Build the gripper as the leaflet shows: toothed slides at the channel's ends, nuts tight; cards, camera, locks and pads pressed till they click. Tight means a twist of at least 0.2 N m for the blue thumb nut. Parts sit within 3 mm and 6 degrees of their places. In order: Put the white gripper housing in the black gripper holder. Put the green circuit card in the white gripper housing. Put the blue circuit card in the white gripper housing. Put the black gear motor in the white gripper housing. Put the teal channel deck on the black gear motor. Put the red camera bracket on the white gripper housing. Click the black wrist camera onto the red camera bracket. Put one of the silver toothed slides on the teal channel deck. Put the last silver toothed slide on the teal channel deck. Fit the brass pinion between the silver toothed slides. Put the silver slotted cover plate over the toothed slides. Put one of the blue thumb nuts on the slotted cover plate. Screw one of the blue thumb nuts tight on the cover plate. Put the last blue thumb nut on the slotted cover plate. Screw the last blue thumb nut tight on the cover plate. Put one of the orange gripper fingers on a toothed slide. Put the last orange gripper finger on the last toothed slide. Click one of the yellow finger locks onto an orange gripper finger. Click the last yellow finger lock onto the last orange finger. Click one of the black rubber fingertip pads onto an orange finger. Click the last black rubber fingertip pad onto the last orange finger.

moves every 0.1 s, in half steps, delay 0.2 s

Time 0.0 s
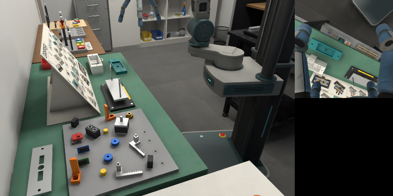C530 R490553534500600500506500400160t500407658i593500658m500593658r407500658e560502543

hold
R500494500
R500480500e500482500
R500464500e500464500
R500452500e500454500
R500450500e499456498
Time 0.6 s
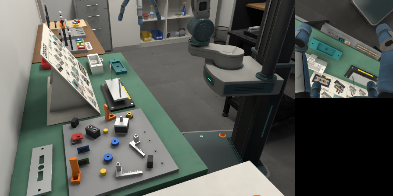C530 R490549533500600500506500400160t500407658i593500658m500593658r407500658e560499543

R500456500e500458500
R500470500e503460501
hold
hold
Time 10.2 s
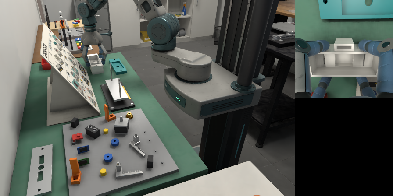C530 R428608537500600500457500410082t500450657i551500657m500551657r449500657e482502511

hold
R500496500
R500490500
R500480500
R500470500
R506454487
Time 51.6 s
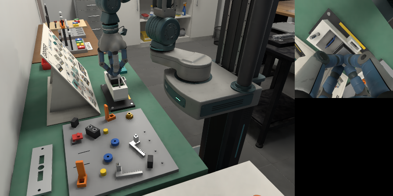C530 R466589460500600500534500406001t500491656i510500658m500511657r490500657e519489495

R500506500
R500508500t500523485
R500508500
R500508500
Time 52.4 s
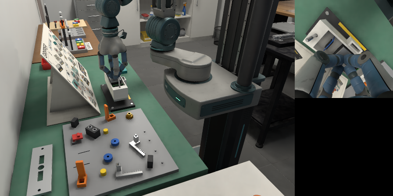C530 R466592460501600499534499406001t500491657i510500657m500511657r489500657e517489493

hold
R500498500
hold
hold
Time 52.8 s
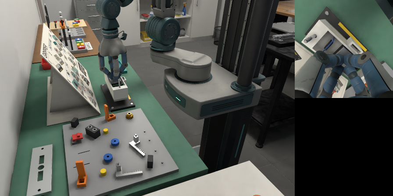C530 R466593460501600499534499406001t500491657i509500657m500511657r489500657e516489493

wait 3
R500500500t500518489i469501477m500469478r530501479
Rt500507496i487500493m500487493r512500493
Rt500499500i501500500m500501500r499500500
Rt500497500i503500500m500503500r497500500
Rt500496500i504500500m500505500r496500500
Rt500494500i507500499m500506500r494500500
Rm500504500
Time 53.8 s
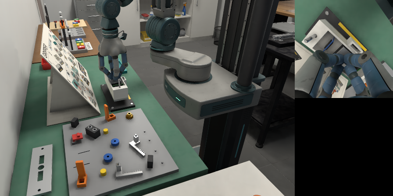C530 R466593460501600499534499406007t500488657i512500658m500514658r487500657e516489493

Ri504500500r498500500
Ri501500500
R500494500
R502486499
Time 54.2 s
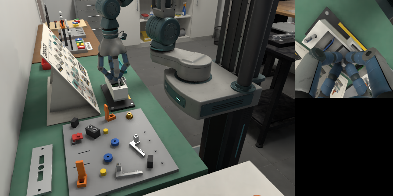C530 R466593460501600499534499406016t500482657i518500657m500518657r482500657e516489493

R502476499
R499468504
R497454527500504500500
R493442558500508500500t500495500i505500500m500505500r494500500
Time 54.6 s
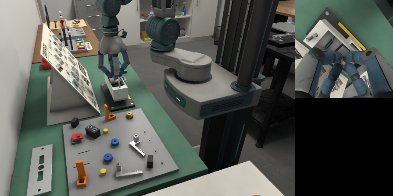C530 R466590460501600499534499406017t500482657i518500657m500518657r482500657e518489494

R492448592502520499500t500483500i517500500m500517500r483500500
R489464614502530499500t500474500i528500500m500528500r472500500
R488482623502540499500t500467500i535500500m500535500r465500500
R487496627502544499500t500470500i531500500m500531500r469500500
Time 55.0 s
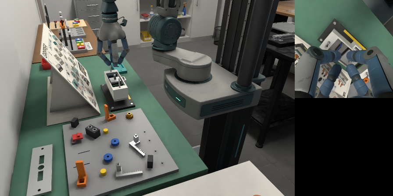C530 R464579474501600499524499403037t500471657i528500658m500528658r472500657e528490500

R487512625502548499500t500481500
R486528624503548501500
R488548617503548501500
R490564610503544501500
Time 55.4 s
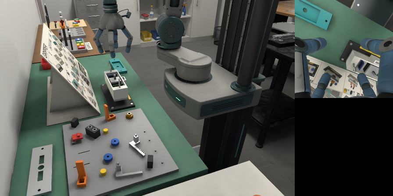C530 R462579500501600499492499400105t500438658i562500658m500561658r439500658e528489501

R491578601503538501500
R490588592503532501500
R491584577503520501500
R493574564
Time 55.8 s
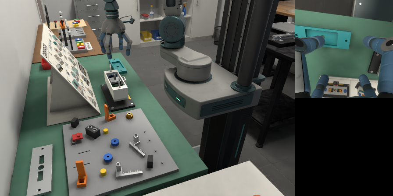C530 R460593522501600499463499407107t500437658i564500658m500563658r437500657e517490507

R495556546
R498538530
R499520515
R500508506
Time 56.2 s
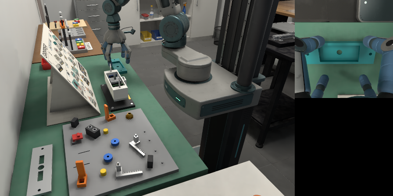C530 R459606534501600499458500409107t500437658i564500658m500563658r437500657e507494513

hold
hold
R499510498
R501520497
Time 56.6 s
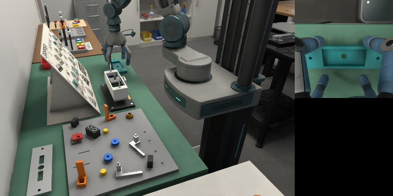C530 R459608536500600500458500409107t500437658i564500658m500563658r437500657e507494514

R502524499
R500520500t500506500i495500500m500495500r506500500
R500512500t500512500i489500500m500489500r512500500
R500506500t500512500i489500500m500489500r512500500
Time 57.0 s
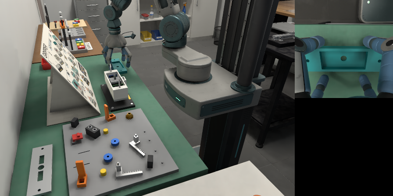C530 R459612536500600500458500409107t500437658i563500658m500563658r437500657e504495515

R500502500t500512500i488500500m500488500r512500500
R500502500t500501500i490500500m500495500r505500500
Rt500501500i499500500m500499500r501500500
Rt500508499i489500498m500488498r512500498
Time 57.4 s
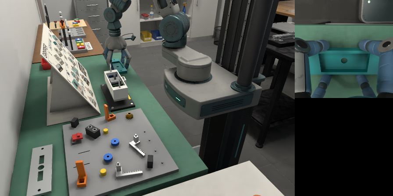C530 R459613536500600500458500409085t500448658i552500658m500553658r448500658e504496515

R500502500t500516496i478500494m500477494r523500494
Rt500521494i470500491m500469491r531500491
hold
R500496500i472500492m500471492
R500490500t500518496r529500492
R500480500
R500470500
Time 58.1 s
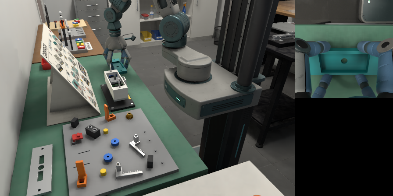C530 R459613536500600500458500409081t500451657i550500657m500551657r450500657e504495515

R502454487e534488488
R502436463
R505418441
R507408428
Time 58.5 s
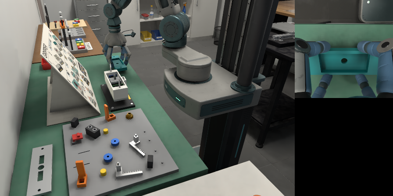C530 R459605534500600500458500409081t500451657i550500657m500551657r450500657e511493512

R508406419
R509412412
R510428401
R510448389
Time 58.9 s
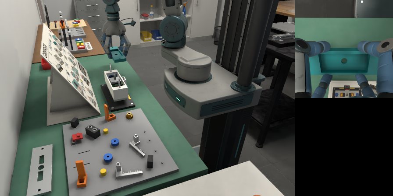C530 R460587519499600501458500409081t500451657i550500657m500550657r450500657e525489502

R511470380
R512490375
R513506373
R513514373
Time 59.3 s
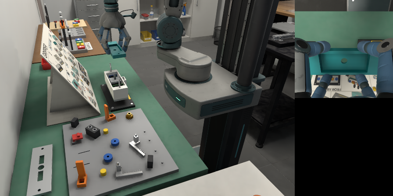C530 R462577499499600501458500409081t500451657i550500657m500550657r450500657e531490499

R512516382
R511516397497498499500m499471492
R510512418m499471492
R507510440m499471492
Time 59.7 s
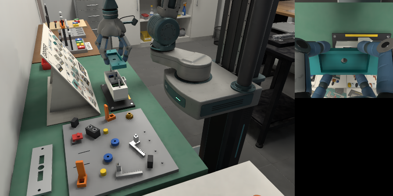C530 R465580471500600501458501409081t500451657i550500657m500550657r450500657e527491497

R505506465m498471492
R501502485m498471492
Rm498471492
Ri473499492m498471492r529499492
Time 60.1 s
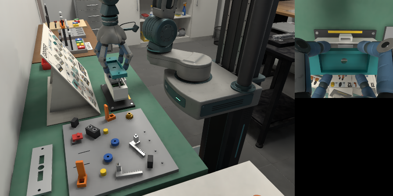C530 R466581460500600500458500409081t500451657i550500657m500550657r450500657e524490495

Ri473499492m498471492r529499492
R500500500i473499492m498471492r529499492
R500504500i473499492m498471492r529499492
R500508500i473499492m498471492r529499492e493498505
R500510500500502500500i473499493m498471492r529499492
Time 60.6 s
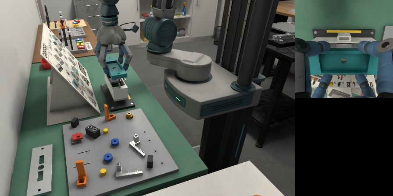C530 R466582460500600500458500409081t500451657i550500657m500550657r450500657e523490495

R501510502i473499493m498471492r529499492
R500510500i473499492m498471492r529499492
R500510500i473499492m498471492r529499492
Ri473499492m498471492r529499492
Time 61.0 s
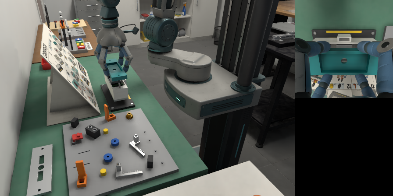C530 R466584460500600500458500409081t500451657i550500657m500550657r450500657e522490495

Ri473499493m498471492r529499492
Ri473499493m498471492r529499492
R500500500i473499492m498471492r529499492
Ri473499492m497471492r529499492
R500508500i473499492m497471492r529499492
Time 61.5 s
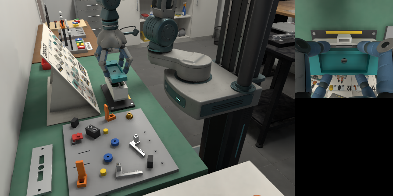C530 R466585460500600500458500409081t500451657i549500657m500550657r450500657e522490495

R500520500i473499493m497471492r529499492
R500530500i473499493m497471492r529499492e480494498
R500534500i473499492m497471492r529499492e477494500
R501526502i473499492m497471492r529499492
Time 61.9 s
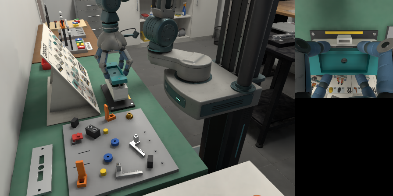C530 R466589460500600500458500409081t500451657i549500657m500550657r450500657e519490494

R500512500i473499492m497471492r529499492
Ri473499493m497471492r529499492
Ri473499493m497471492r529499492
R500500500i473499492m497471492r529499492
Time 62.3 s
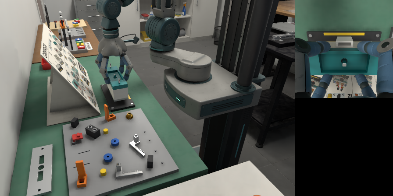C530 R466592460500600500458500409081t500451657i549500657m500550657r450500657e517489493

Rt500514497i479499495m498478495r522499495
Rt500505499i493500499m499493499r508500499
Rt500499500i501500500m500501500r499500500
Rt500497500i503500500m500503500r497500500
Rt500495500i505500500m500505500r495500500
Rt500491500i509500500m500508500r491500500
Rt500491501i509500500m500508500r491500500
Rt500496501i505500500m500504500r496500500
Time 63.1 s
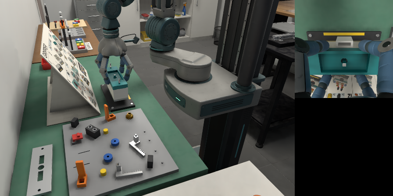C530 R466592460500600500458500409090t500446657i554500657m500555657r445500657e517489494

Ri501500500m500501500
R500494500r501500500
R500486500t500501500m500499500
R500474500r501500500
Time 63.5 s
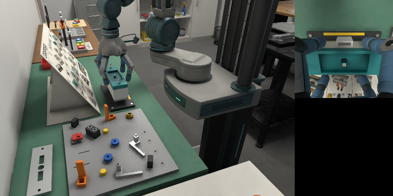C530 R466592460500600500458500409101t500440658i560500657m500560658r439500657e517489494

R500466494500498500500t500506500i494500500m500494500r506500500
R494452470500496500500t500512500i488500500m500488500r512500500
R486444441500492500500t500512500i488500500m500488500r512500500
R477452409500480500500t500512500i488500500m500488500r512500500
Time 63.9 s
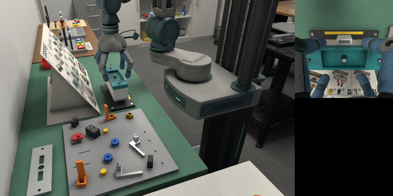C530 R466586459500600500458500409094t500444658i557500657m500557658r443500657e519489495

R472470389500470500500t500513500i488500500m500488500r512500500
R470490379502464499500t500511500i488500500m500488500r512500500
R470506377500460500500t500506500i495500500m500495500r505500500
R471526381500458500500t500503500i495500500m500495500r505500500
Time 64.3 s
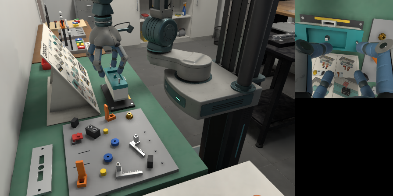C530 R461578440500600500473500404062t500460658i542500658m500542658r458500657e509489484

R473544387498460501500t500504499i496500499m500496499r504500499
R476562394498464501500t500507497i490500497m500490497r510500497
R477574404499468503500t500499500i499500500m500499500r502500500
R481576420499480503500t500497501i501500501r499500501
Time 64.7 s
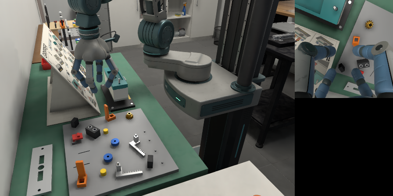C530 R455584415501600500502500400050t500466657i536500657m500535657r464500657e495492463

R484568436
R489550455498498501500
R492534471
R495518485
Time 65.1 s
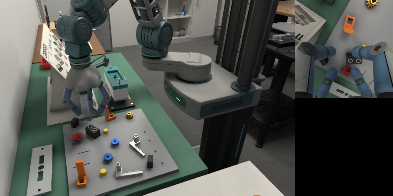C530 R451599399501600501514501401050t500465658i534500657m500534657r465500657e487498448

hold
hold
hold
R500512500e497508503
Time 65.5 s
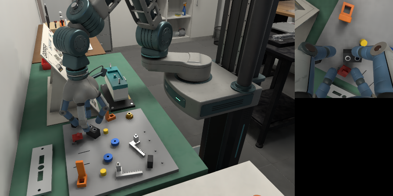C530 R450602396500600500515500401050t500465658i535500657m500535657r465500657e486499446

R500522500
R498526501498500501500
R500522500t500506500i494500500m500494500r506500500
R500514500t500502500i498500500m500498500r502500500
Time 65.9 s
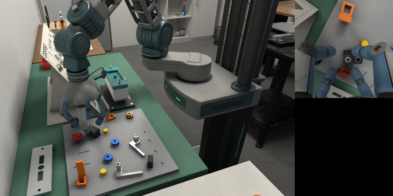C530 R450605396500600500515500401050t500465658i535500657m500535657r465500657e485500445

R501506502t500505499i493500498m500493498r507500498
R500504500t500505500i495500500m500495500r505500500
R500504500
Rt500504500i502500501m500502501r503500501
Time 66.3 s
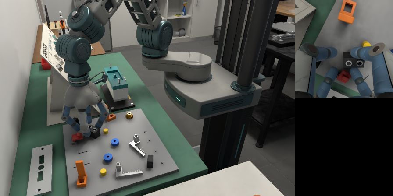C530 R450608397500600499515499401041t500470657i530500657m500530657r470500657e484501445

Rt500504500r504500500
Rt500503499i494500498m500495498r504500498
Rt500506497i486500495m500487495r510500495
Rt500509496i482500493m500482493r514500494
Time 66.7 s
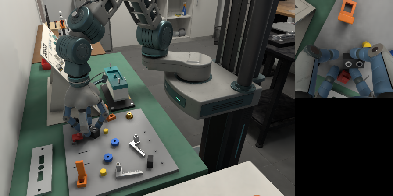C530 R450608396500600499515499401035t500476657i530500658m500530658r475500657e484501445

Rt500507497
R500498500r506500498
R500492500
R500484500
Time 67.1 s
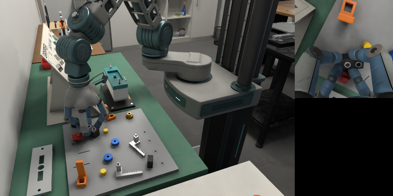C530 R450608396500600499515499401025t500483654i526500657m500527657r484500653e484501445

R500474500
R502468493
R508468470
R515476446
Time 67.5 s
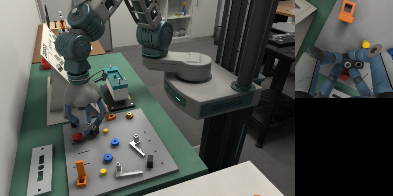C530 R450604396500600499515499401024t500483654i526500657m500527657r484500653e486500446

R519498426
R518520424
R515532440
R511530460
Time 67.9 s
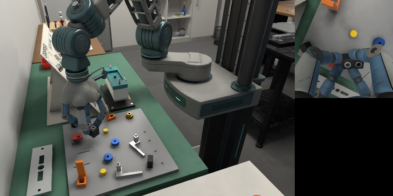C530 R453601384500600500515500401024t500483654i526500657m500527657r484500653e486502437

R506518481
Rt500501500
hold
hold
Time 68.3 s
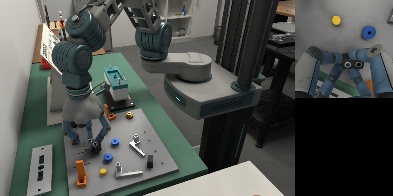C530 R455607377500600500515500401024t500483654i526500657m500527657r484500653e485504431

Rt500501499
R500502500499502498500
R503504501498504494500i485501494
R501506502i485501494
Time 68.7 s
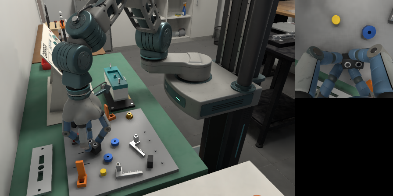C530 R455606377500600499515499401025t500483654i526500657m500527657r484500653e485504431

R501506502i485501494
R500506500499500498500i485501494
R500506500i485501494m501485494
R500506500i485501494m501485494
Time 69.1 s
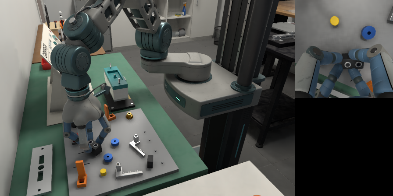C530 R455608377503600499513498401025t500483654i526500657m500527657r484500653e484505431

Ri485501494m501485494
R500500500i485501494m501485494
Ri485501494m501485494
R500500500i484501493m501485494r505501497
Ri484501493m501485494r505501497
Ri484501494m501485494r505501498
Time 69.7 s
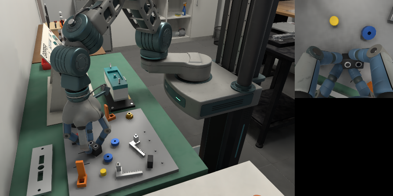C530 R455608377503600498513498401025t500483654i526500657m500527657r484500653e483505431

Ri484501494m501485494r504501498
Ri485501494m501485494r504501498
Ri493500497m500493498r502500499
Rt500499500i501500500m500501500r500500499
Rt500497500i502500500m500502500r498500500
Rt500495500i504500499m500504499r496500500
Rt500489502i508500500m500508500r487500502
Rt500488503i509500500m500510500r486500503
Rt500490502i504500500m500505500r488500503
